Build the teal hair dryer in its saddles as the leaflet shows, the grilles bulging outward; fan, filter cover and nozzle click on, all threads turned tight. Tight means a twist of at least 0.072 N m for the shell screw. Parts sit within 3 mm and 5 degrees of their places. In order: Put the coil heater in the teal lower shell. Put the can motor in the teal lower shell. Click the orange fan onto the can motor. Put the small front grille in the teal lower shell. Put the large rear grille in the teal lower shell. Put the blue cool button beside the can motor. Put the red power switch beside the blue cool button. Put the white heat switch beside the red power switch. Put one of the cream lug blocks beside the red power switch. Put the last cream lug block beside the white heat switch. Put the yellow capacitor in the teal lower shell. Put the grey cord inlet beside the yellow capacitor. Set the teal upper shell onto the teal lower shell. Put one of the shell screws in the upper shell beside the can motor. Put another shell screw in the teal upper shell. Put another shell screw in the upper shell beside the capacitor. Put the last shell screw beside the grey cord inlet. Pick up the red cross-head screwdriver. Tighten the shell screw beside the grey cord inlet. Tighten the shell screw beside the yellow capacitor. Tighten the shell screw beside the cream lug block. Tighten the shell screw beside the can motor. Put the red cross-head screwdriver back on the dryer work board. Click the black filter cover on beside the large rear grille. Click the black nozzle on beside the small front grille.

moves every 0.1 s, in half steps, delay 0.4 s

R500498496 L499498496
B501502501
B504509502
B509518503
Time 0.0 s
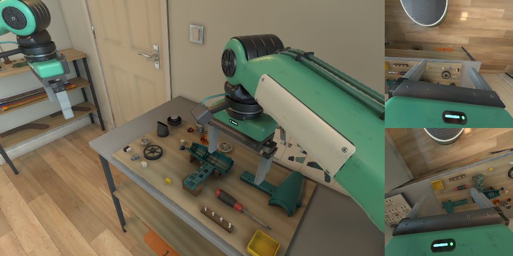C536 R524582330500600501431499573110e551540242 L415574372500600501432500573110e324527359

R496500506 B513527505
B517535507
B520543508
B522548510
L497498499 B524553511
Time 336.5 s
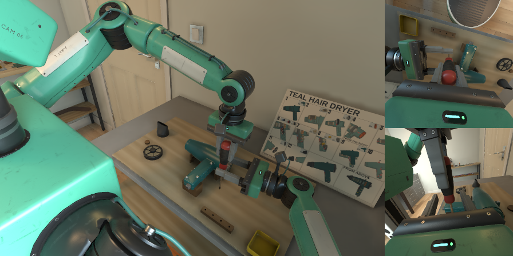C536 R524618368413500549549500587056e564623249 L526610367498600501419498559029e449532411

L498498501
hold
L496498501
L496498501
hold
R497498499500500500460
R497498499500500500460
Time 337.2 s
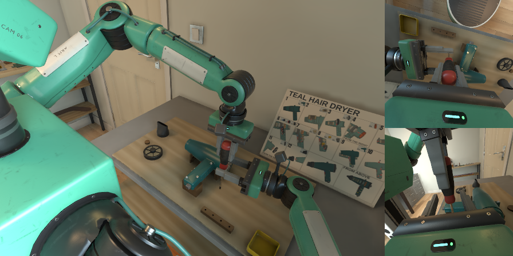C536 R524618368413500549549500587056e564623249 L526610367498600501419498559029e449532411

R497498499500500500460
R496498501500500500465
R496498500
hold
hold
hold
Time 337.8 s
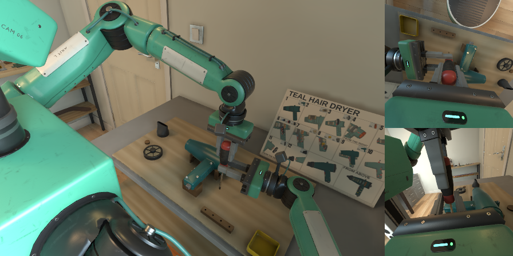C536 R524618368413500549549500587026e564623249 L526610367498600500419498559029e449532411

L498498501500500500521
hold
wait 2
L496486500e497490493
L496462501
L498440501
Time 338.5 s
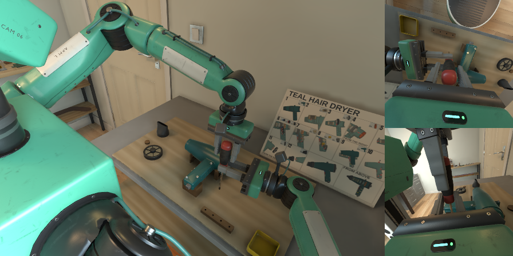C536 R524618368413500549549501587026e564623249 L526610367497600500419498559050e449532411

L498426501
L494436502
L489462504499498498500
L478480515e480486510
L460488530500496500500
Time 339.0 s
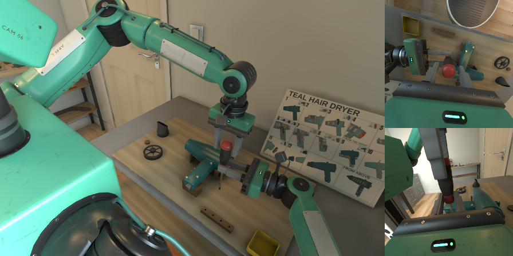C536 R524618368413500549549500587026e564624249 L526603367497600500420498559050e447529410

L438494545500494500500
L419504558500494500500e430490554
R497498499498500494500 L409512566500494500500e419490556
R499500496496502489500 L406516567500492500500e413498558
R504504494490502480500 L404518570500492500500e410504555
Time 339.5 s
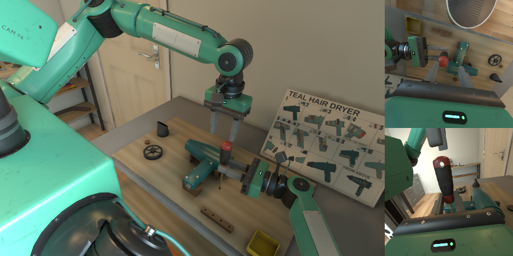C536 R524618368413500549549500587026e564624249 L520593372498600500418498557050e437523416

R508508493482504468500 L404518570500492500500e406508550
R513514489476504458500 L404520570500492500500e404512547
R518524485470506449500 L403520571502492499500e400516542
R520534484467506446500 L403518571502492499500e398520536
R522542483464506445500 L404518570501492502500e397524532
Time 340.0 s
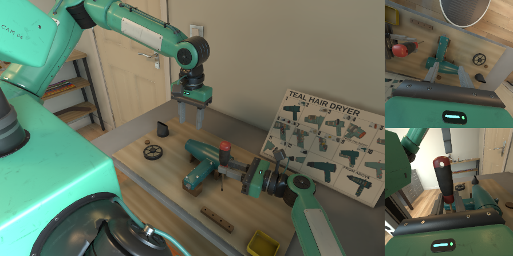C536 R525619367414513550550500587026e566617247 L495597391499600500414499551050e411522431

R523548483464506445500 L404520570501492502500e395530527
R526556484464506445500 L404520570500492500500e392534519
R523562483463506448500 L404518570500492500500e390538514
R523564483463508448500 L403518571500492500500e391544507
R523564483464506449500 L404520570500492500500e391550500
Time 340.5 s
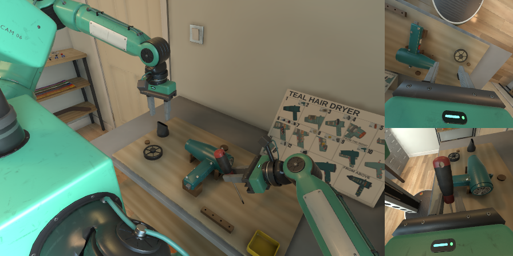C536 R530628364433560544555500584026e570605248 L471602409500600500411500545050e387526440

R522562483466506455500 L404520570503492501500
R517556487474506465500 L411518565503494501500e407572496
R511544489482502475500 L423516557500494500500e419572494
R505532492488500485500 L440512544500494500500
R502520495 L457506529503496501500
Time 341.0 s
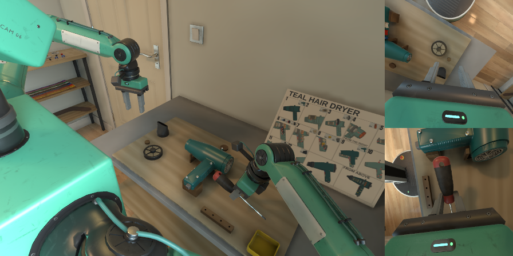C536 R537645359475595519560500580026e574604260 L445608429501600499408501538050e354538442

R501510497 L478502517
L493500505
R499498498
L499498498
hold
